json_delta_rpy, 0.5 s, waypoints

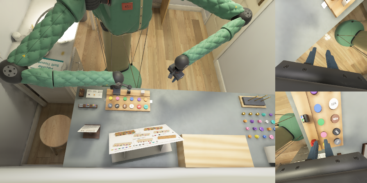R 476 -237 107, 0 0 -100, 91 -41 0, 20. L 547 163 172, 0 0 -100, -98 -18 0, 32. Base. Camera 918 -396 1143, -34 26 -90, 41 91 10

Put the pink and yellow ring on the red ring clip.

{"right": {"position": {"x": 2.1, "y": -180.5, "z": -25.5}, "rotation": {"roll": -0.2, "pitch": 0.1, "yaw": 0.0}}, "left": {"position": {"x": 0.2, "y": -0.4, "z": -0.2}, "rotation": {"roll": 0.0, "pitch": 0.1, "yaw": 0.0}}}
